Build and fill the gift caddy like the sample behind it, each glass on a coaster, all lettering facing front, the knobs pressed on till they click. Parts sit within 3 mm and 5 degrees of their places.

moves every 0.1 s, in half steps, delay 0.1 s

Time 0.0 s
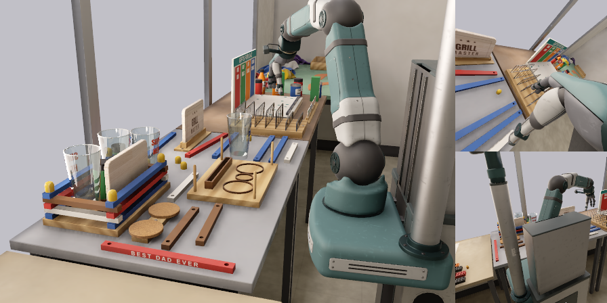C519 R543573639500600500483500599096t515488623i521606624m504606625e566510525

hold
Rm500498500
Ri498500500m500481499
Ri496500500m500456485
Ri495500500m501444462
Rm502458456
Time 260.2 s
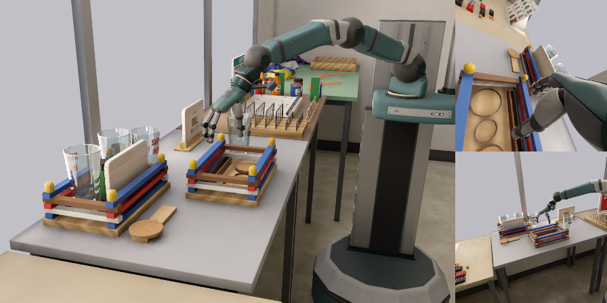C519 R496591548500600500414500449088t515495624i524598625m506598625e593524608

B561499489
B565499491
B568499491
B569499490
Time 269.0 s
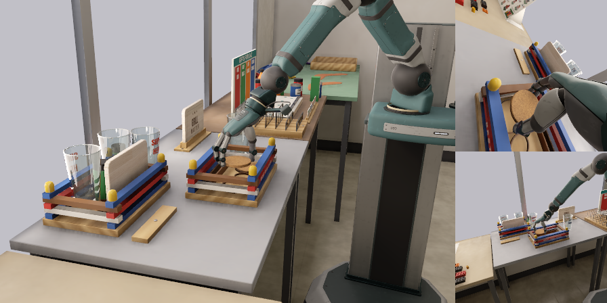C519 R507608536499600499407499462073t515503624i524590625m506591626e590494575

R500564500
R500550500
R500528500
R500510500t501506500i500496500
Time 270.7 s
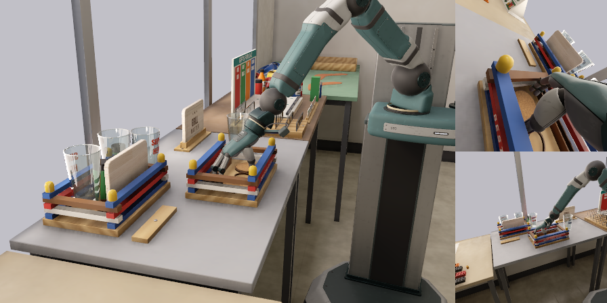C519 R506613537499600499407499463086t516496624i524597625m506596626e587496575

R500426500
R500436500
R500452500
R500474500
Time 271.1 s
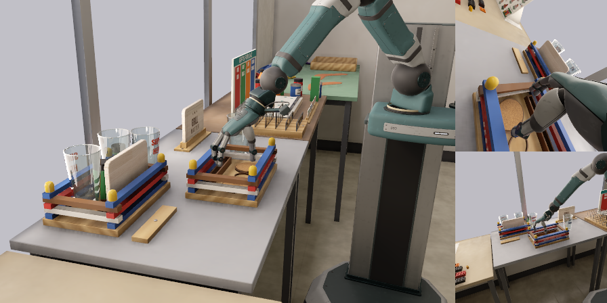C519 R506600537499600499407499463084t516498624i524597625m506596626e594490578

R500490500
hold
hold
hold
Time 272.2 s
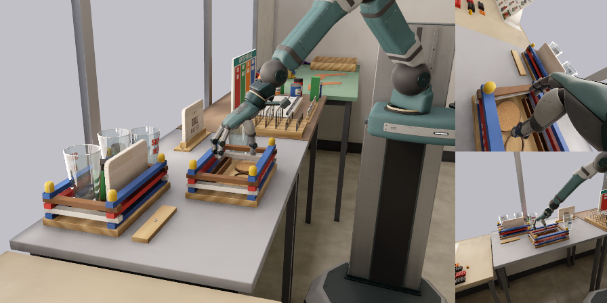C519 R506599537499600499407499463084t516498624i524596625m506596626e593490578

R447488569500514500500t500512500i500489500m500489500
R442486581502516499500t499511500i500488500m500488500
R442484589503516501500t499511500i500488500m500488500
R444484593501516502500t500510500i500488500m500487500
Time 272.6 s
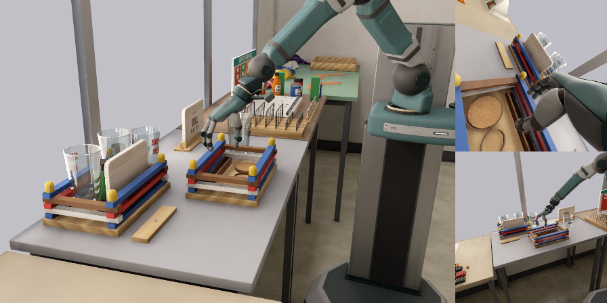C519 R494596553500600500403500474052t515514624i524580626m506580626e589492584

R448486596501516502500t500509500i500495500m500494500
R451486596503516501500t500504500i500494500m500494500
R454484599503516501500t500503500
R458484601503516501500t500499500i500499500m500499500
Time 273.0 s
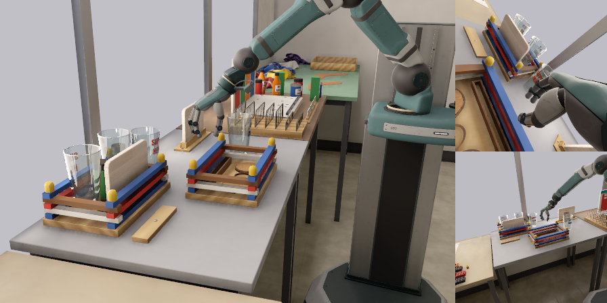C519 R482592576499600501401499487032t515523624i524569626m506569626e585494591

R462486604503516501500t500504499i500498499m500497499
R466486604502516499500t500503500i500499500m500499500
R469484604501516502500t500503499i500497499m500497499
R473486604501516502500t500505499i499496500m500497499
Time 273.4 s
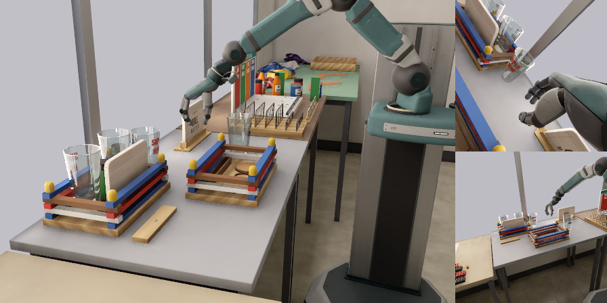C519 R475589595500600502400500498027t515526624i524568625m506568625e582497599

R477486607503514501500t500500501i500500501m500501500
R480486607502514499500t500499501i500502501m500501501
R484486607502516499500m500502501
R489486607501516502500
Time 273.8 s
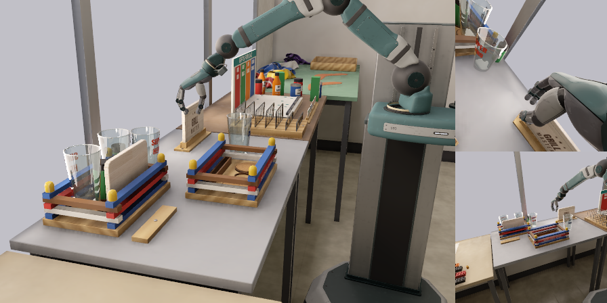C519 R470586620500600503401500511027t515526625i524568626m506568626e580500607

R492486608503514501500
R494486609502514499500
R499488608502514499500
R503490604503514501500
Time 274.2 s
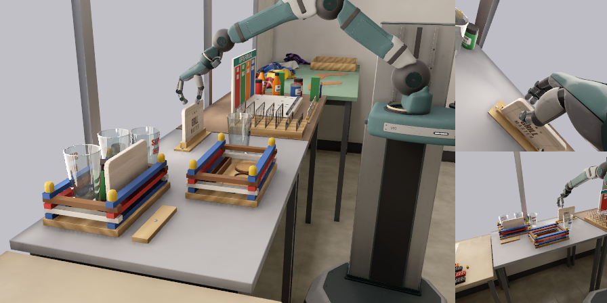C519 R469583641501600504402500521027t515526625i524568626m506568626e578504616

R504500585501512502500
R505512562501508502500
R502512533
R502504512
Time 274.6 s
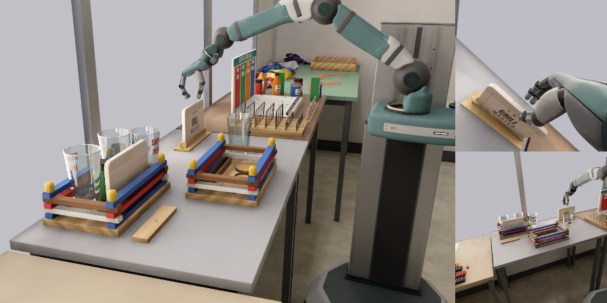C519 R469584657501600504404499528027t515526625i524568626m506568626e578507622

R501498502500500500500
hold
R500500500
R500504500
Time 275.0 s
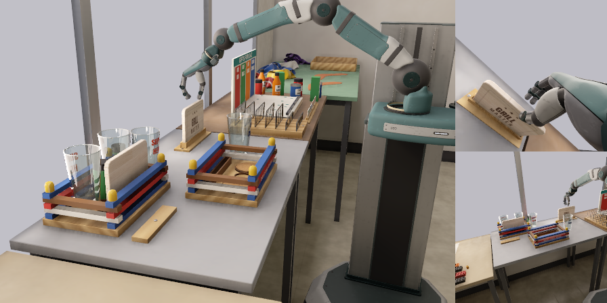C519 R469584657501600504404499528027t515526625i524568626m506568626e578507622

R501520497
R500540496
R498546497
R499540498t500506500i500493500m500494500
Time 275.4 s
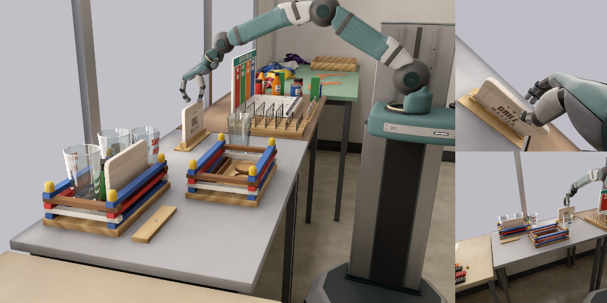C519 R469591657501600504404499528027t515526625i524568626m506568626e576509622

R502522499
R502508499t500506500i500493500m500494500
Rt500505500i500493500m500494500
Rt500505500m500494500
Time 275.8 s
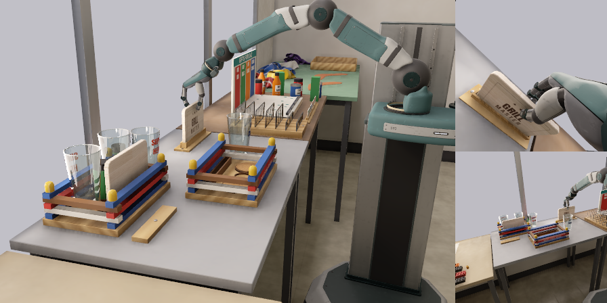C519 R469594657501600504404499528013t515533625i524560626m506561626e576510622

Rt500503499i500498499m500498499
R500500500t500505498i499497498m500498498
Rt501509497i499495498m500497498
Rt501512496i499493498m500495498
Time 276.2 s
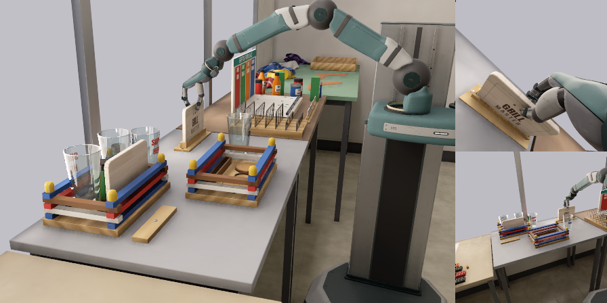C519 R469594657501600504404499528009t515534624i524558625m506559625e575510622

R500494500t501511497
R500474500
R502454499
R511448496
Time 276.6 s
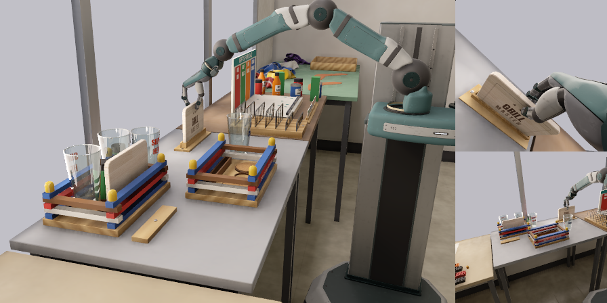C519 R469591657501600504404499528008t515535624i524558626m507558625e577508622

R525452491
R546452484
R563452478
R575452474
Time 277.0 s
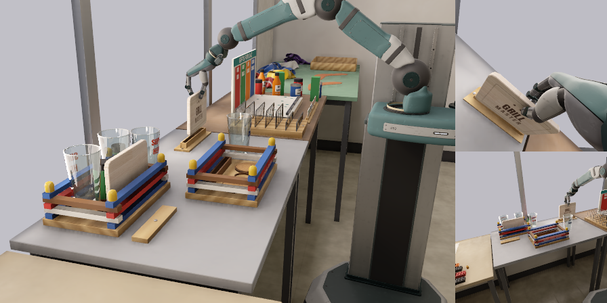C519 R478580653500600505404499528008t515535624i524557626m507558625e585497619

R579454474499500498500
R578454475
R573456475
R558466481
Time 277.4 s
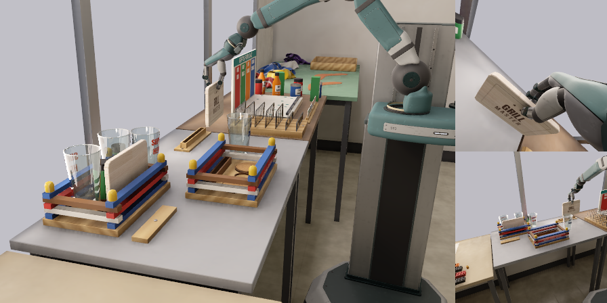C519 R495570648500600505404499528008t515535624i524557626m507558625e601484613

R542476486
R521486493
hold
hold
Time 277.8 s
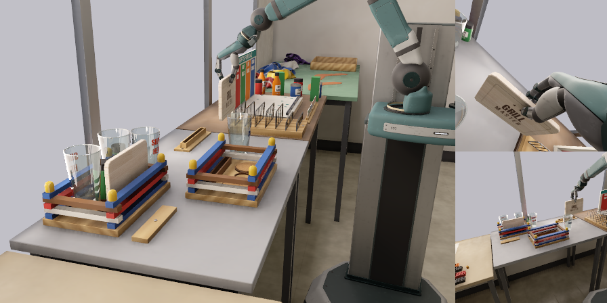C519 R501567646501600504404499528008t515535624i524557626m507558625e606481611

hold
hold
B506500502
B516500504
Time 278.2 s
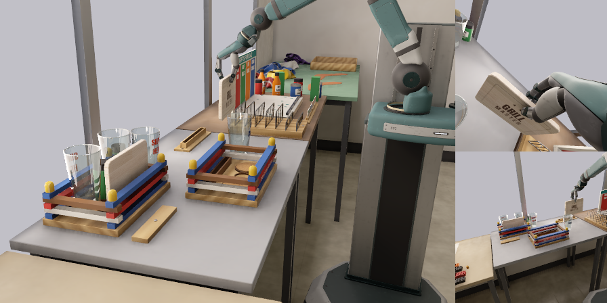C519 R500567645501600504404500528008t515535624i524557626m507558625e606481611

B527500507
B537500509
B546500511
B553501513
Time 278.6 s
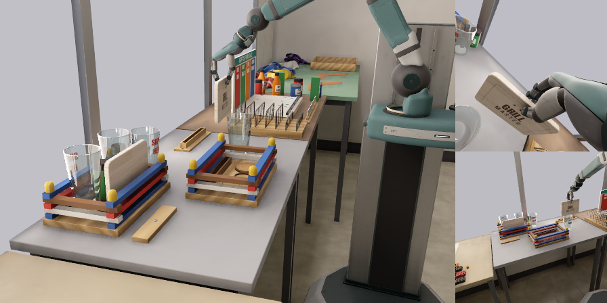C519 R495567631501600504404500526008t515535624i524557626m507558625e600481596

B559501515
B563501515
B566501515
B567501516
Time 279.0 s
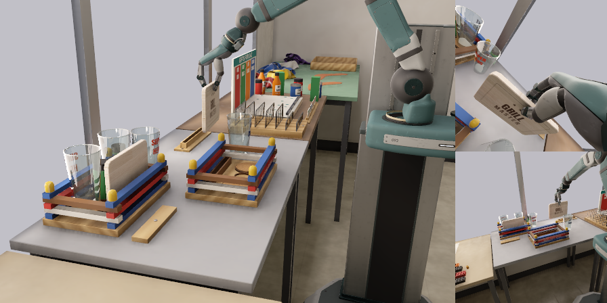C519 R483567595501600504402500521008t515535624i524557626m507558625e590481568

B565501515
B561501514
B556501513
B550501512
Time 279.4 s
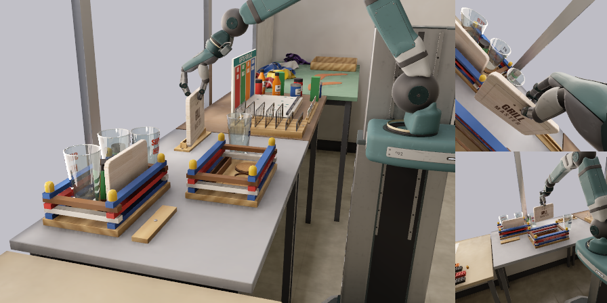C519 R474567566501600504402500517008t515535624i524557626m507558625e582481540

B541501509
Rt502511496 B532500506
B521500504
B510500503
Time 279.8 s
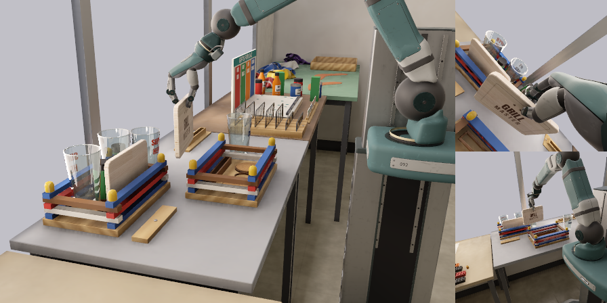C519 R469567545500600505401500515008t515535624i524557626m507558625e578481525

hold
hold
hold
hold
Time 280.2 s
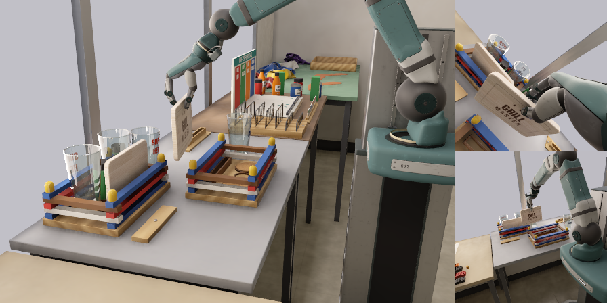C519 R469567544500600504401500514008t515535624i524558626m507558625e578481525

R515492510500502500500
R534484524500506500500
R554486536499510503500
R569494546499514503500
